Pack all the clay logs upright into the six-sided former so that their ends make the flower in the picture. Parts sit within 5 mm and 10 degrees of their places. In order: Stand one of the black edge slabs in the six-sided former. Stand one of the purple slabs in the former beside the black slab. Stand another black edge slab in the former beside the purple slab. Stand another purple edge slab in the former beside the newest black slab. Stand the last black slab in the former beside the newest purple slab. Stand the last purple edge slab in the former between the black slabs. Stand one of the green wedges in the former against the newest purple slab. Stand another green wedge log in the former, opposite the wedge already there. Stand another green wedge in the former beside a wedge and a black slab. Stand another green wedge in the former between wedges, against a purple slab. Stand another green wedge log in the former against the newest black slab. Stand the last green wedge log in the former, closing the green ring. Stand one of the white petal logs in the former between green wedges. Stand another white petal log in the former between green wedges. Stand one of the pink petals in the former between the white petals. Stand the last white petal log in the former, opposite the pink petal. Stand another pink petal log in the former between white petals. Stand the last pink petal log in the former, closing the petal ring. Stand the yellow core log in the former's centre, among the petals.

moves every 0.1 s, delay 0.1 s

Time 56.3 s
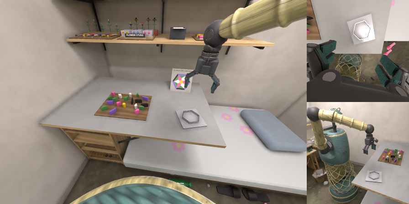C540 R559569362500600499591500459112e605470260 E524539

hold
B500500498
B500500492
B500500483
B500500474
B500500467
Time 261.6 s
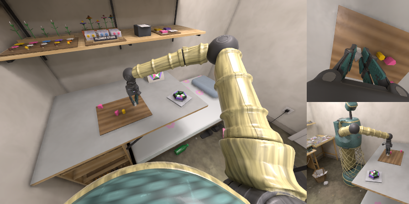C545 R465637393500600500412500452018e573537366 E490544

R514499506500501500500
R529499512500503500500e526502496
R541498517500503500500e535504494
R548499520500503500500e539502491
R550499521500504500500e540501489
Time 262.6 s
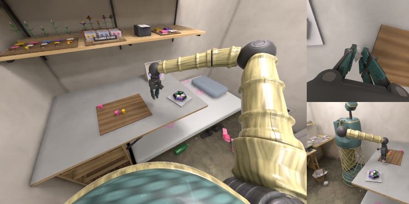C545 R509636411499600500407499463018e609540356 E490544

R550497521500504499500e530505486
R551498521500504499500e528505486
R551499521500504499500e526505486
R551498521500504499500e525507486
R550498521500504500500
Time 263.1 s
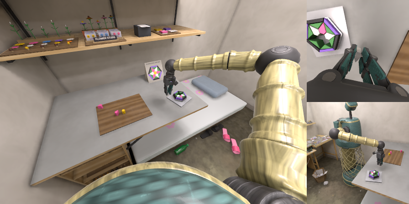C545 R537636423500600499405500470018e624543349 E490544

R549498521501504500500
R545499519501503499500
R539502516500503499500e513507492
R526506511
R515510506
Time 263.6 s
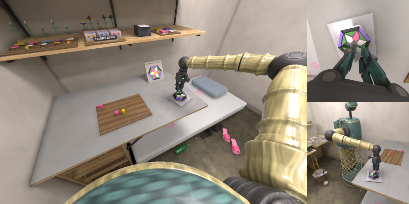C545 R560636432499600499403499476018e633546343 E490544

R505507502
R500503500
hold
hold
hold
R498500500
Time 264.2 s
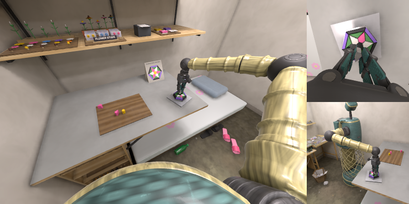C545 R561639433500600500403500476018e633547343 E490544

hold
R499500500501500500500
R500501500
R500504500
R500506499
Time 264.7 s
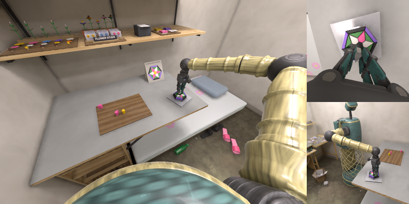C545 R561640433500600500403500476018e633547344 E490544

R499508499
R499509499
R499511500
R501510500501501500500
R501506501501502500500
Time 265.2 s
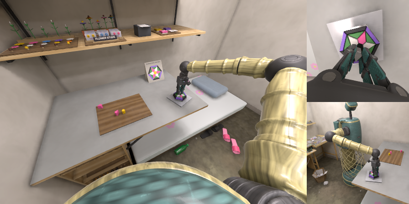C545 R561645433500600500403500476018e632549344 E490544

R500502503
R498500504500501500500
R498500504
Re501503500
R500500499
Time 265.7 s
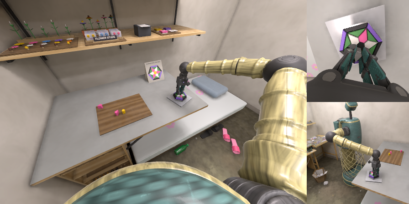C545 R561646435500600501402500478018e631549345 E490544

hold
R499501499
hold
hold
hold
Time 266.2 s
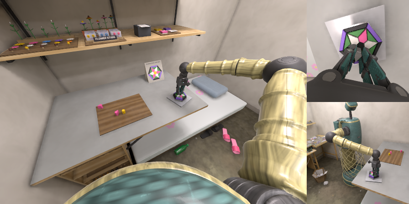C545 R561646435500600501402500478018e632550345 E490544

R500500500500500500510
R500500500500500500504
hold
R500501499
hold
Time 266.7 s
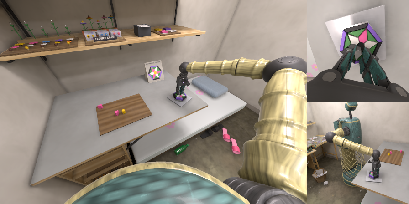C545 R561646435500600501402500478022e632550345 E490544

hold
R491493496500502500500
R480487491499503500510
R465488485499504500500e489492506
R455494481500506500500e484491509
R451499479500507500500e480492512
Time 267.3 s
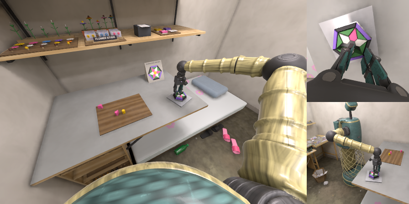C545 R553643431500600500402500482033e629548346 E490544

R451499479500506500500e477492513
R451499479500506500500e476493513
R451498479500507500500e475493513
R451499479499507501500e473493513
R450499479499506501500e471493513
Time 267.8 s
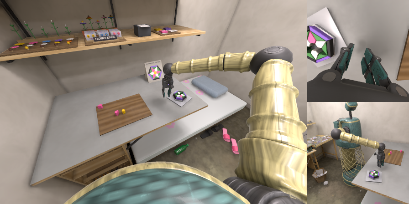C545 R524642418501600500400501496032e614542355 E490544

R450499479500506500500e468494514
R450499479500506500500e468493513
R451500478500506501500e467494512
R451499479500507501500e466494511
R452499479500507501500e464496511
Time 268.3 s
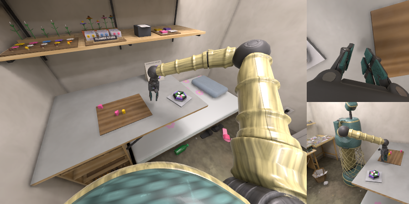C545 R497642407500600500400500508032e595538362 E490544

R451499479500506501500e463495510
R451500478500506500500e461495509
R452499479499506500500e460496508
R453499479499507501500e461497506
R452499479500507501500e459497505
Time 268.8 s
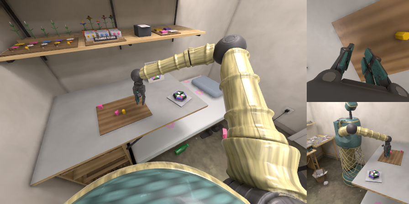C545 R473642397501600500402501519032e578536366 E490544

R451499479500506500500e457497504
R450499479500506500500e456498503
R452500479500507501500e457499501
R453499480500507501500e459498499
R456500481500505501500e460501499
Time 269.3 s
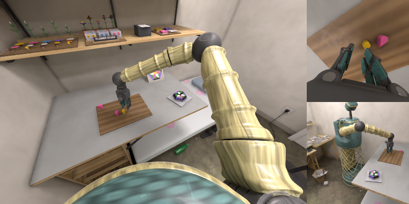C545 R447642386501600500405501532032e554535367 E490544

R462502483500504500500e466502498
R474505488500504500500e475504499
R485507493
R493506497
hold
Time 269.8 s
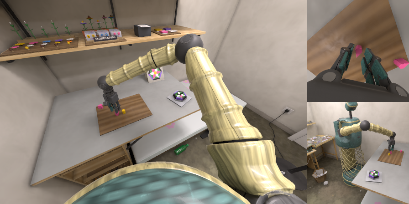C545 R429644378501600500408501539032e537536367 E490544

hold
hold
R500500500
hold
R502501500
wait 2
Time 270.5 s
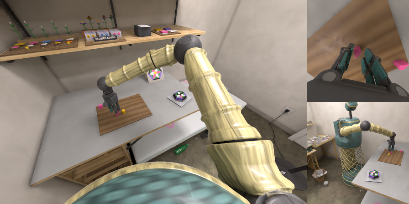C545 R429645378500600500408500539032e537537367 E490544

hold
R501505501
R502509501
R501511500
R500509500
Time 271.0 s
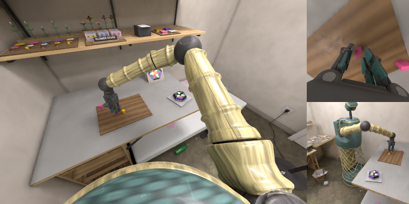C545 R430647378500600500408500539032e537538367 E490544

R500506500
hold
hold
R499500499500500500482
hold
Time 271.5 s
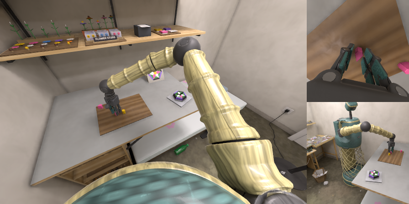C545 R430649378500600500408500539032e536539367 E490544

hold
hold
hold
R500500500500500500494
hold
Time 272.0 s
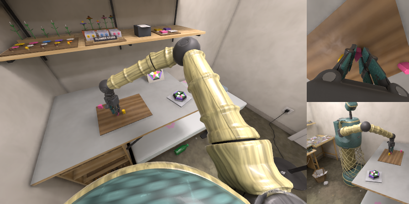C545 R430650378500600500408500539018e536539367 E490544

hold
R500489500e504496499
R500479500e507491498
R500472500e507488497
R500473499
R500483500500500500500
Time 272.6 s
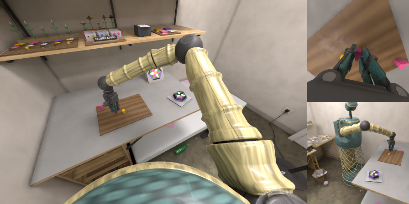C545 R430642378500600500408500539018e538536367 E490544

hold
hold
hold
hold
hold
hold
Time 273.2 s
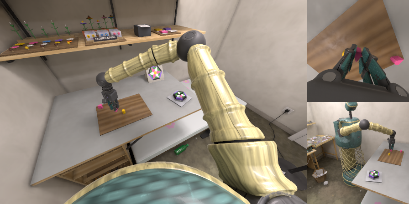C545 R430638378500600500408500539018e539533366 E490544

R499499499
hold
hold
hold
R514500505500501500500
R529499512500503500500
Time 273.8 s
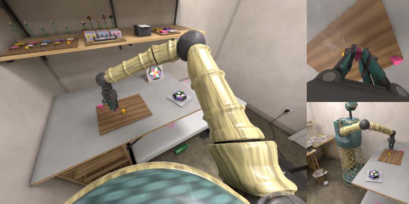C545 R432638379500600500408500539018e541532366 E490544

R542498517500504501500e539498502
R548499519500504500500e544499501
R550499520500504499500e544498499
R549498519500504499500e543497497
R549498520500505500500e543497495
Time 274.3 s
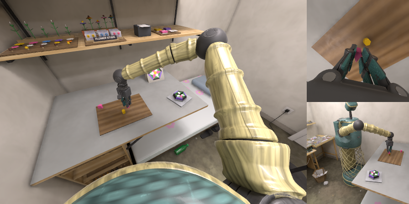C545 R457637389500600500411499546018e564531366 E490544

R550499520500505500500e542499494
R551499520500505499500e542500493
R551498520500505499500e541500492
R549498520500504499500e539501491
R549498520500504499500e538502490
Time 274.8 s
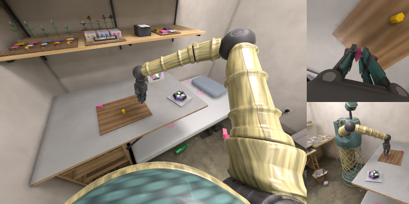C545 R482636399499600500416499554018e583531363 E490544

R549499520500505499500e537503489
R549499520500505500500e536503488
R549499519500504500500e535503487
R550499519500504499500e533504487
R550498520500505499500e532505486
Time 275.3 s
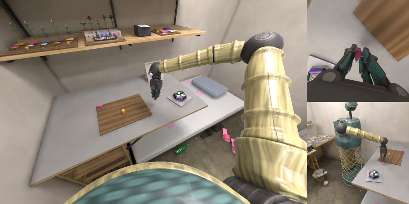C545 R508636409499600500420500560018e604533356 E490544

R550498520500505499500e530505486
R549498519500504500500e528505486
R549498520500504500500e527506486
R549499520500505499500e525507487
R550499520501505499500e523508488
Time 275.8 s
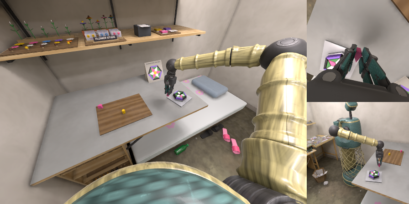C545 R536635421499600500426500567018e620536348 E490544

R550499519501505499500e522506487
R549499519500505499500e519506488
R544499517500504500500e516506490
R537502515500503500500e513506492
R525506510501502499500e507507497
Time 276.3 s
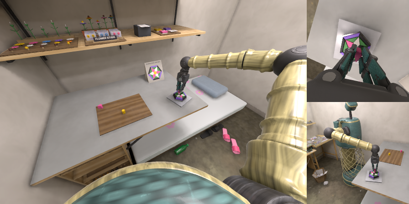C545 R561635431499600500432500573018e632540342 E490544

R512509505
R503507501
R500503500
hold
hold
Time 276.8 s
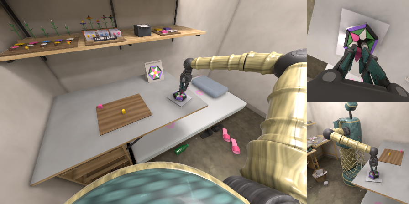C545 R567638433500600500433500574018e634542341 E490544

hold
R498500500
R498500500500501500500
R498501500499502500500
R497503500499503499500
R497505500500503499500
R499506500
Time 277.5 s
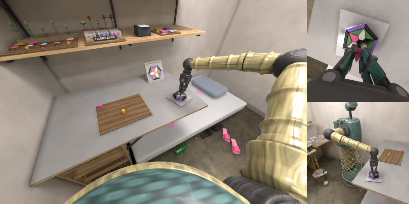C545 R566639433500600499435501576018e632542342 E490544

R500507499
R500509499
R500511500
R500510500500501500500
R500507499
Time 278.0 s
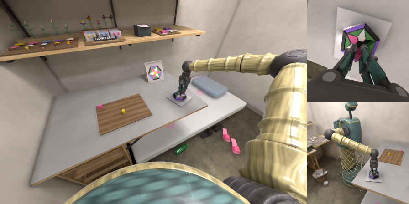C545 R566644433501600500436501577018e632543343 E490544

R500504499
R500502499
hold
hold
R500500499500500500510
R500500499500500500504
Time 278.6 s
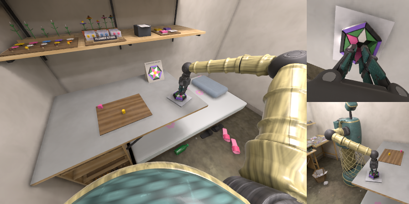C545 R566646433501600500436501577018e632544343 E490544

hold
hold
hold
R498500501
hold
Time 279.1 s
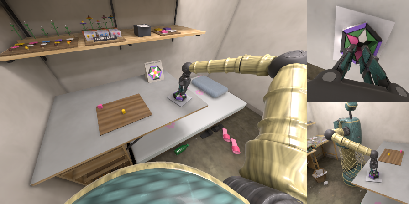C545 R566646433500600500436501577022e632544343 E490544

R499500500
hold
R494496499
R484489497e497497501
R470487494500501501500
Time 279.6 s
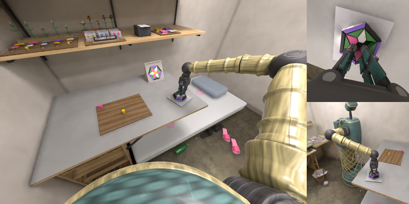C545 R564645433500600500436501577022e631544344 E490544

R458492490
R450497489500501500510e476491514
R448499489500502500500e473493516
R448499489e472494516
R448499489500501500500e471494515
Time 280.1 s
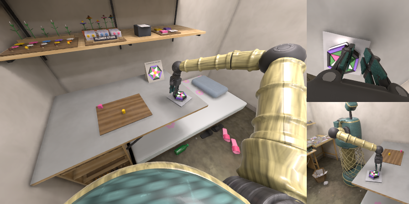C545 R543642428500600500438500579033e621540349 E490544

R447500489500501500500e469495515
R448499489500502501500e468496515
R447498489e467495514
R448499490500501500500e464496514
R447500489500501500500e462497514
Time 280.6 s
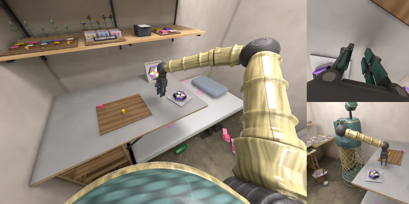C545 R515642422500600500440500580032e604537358 E490544

R448500489500501501500e463497512
R448499489500502501500e462498511
R449499489e461499510
R447499489500501500500e460500509
R448499489500501500500e460499507
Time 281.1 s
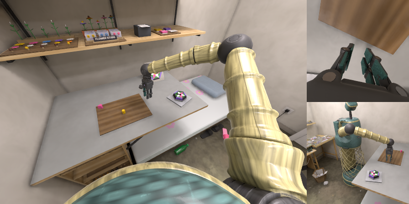C545 R486642417500600500443500582032e582535364 E490544

R449500489500502501500e459502507
R450499489e460502505
R449500489501501500500e458503504
R447499489501501500500e456504503
R447499489500502501500e456504501
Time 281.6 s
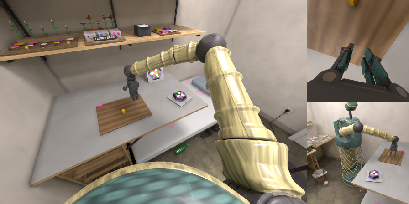C545 R458642411500600500445500583032e559536368 E490544

R449500489500502501500e456503499
R450500489e457505498
R448499489500501500500e456508497
R447499489e455509495
R449500489501502501500e456509494
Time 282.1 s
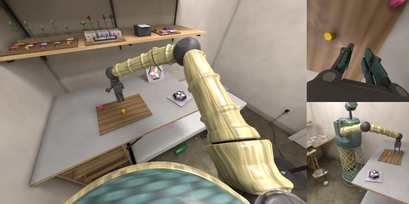C545 R430642405500600499447501585032e534540367 E490544

R450500489501502501500e456510492
R448499489e454510489
R450500489500501500500e456513488
R457501491501502500500e462513489
R468504494
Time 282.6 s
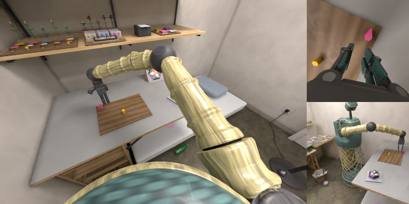C545 R402641399501600499449501586032e509546362 E490544

R479506496
R488507497500500501500
R496504499
R500502499
hold
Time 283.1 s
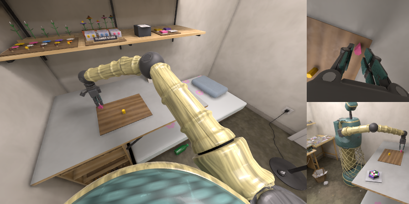C545 R392644397500600500450500587032e499550359 E490544

R500500500
hold
R501500501
hold
R501499500
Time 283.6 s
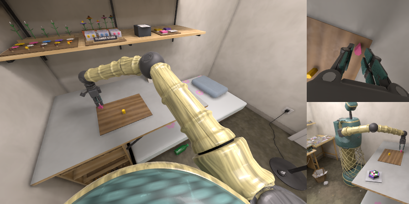C545 R392644397500600500450500587032e499550359 E490544

R501499500
hold
hold
hold
R500505500
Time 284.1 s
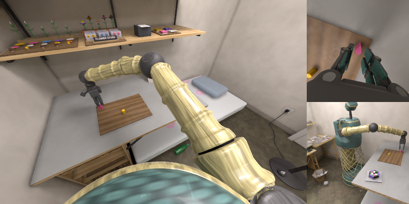C545 R392644397500600500450500587032e500550359 E490544

R499509500
R499510500
R500509500
R500506500
R499502499
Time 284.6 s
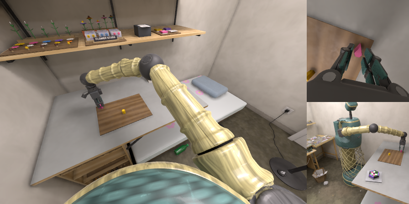C545 R392649398500600500450500587032e499552359 E490544

hold
R500500499500500500482
hold
hold
hold
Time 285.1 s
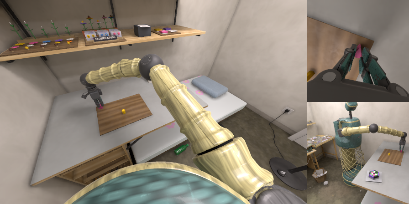C545 R392649397500600500450500587019e499553359 E490544

hold
R500500500500500500494
R501500501
hold
R500500500
hold
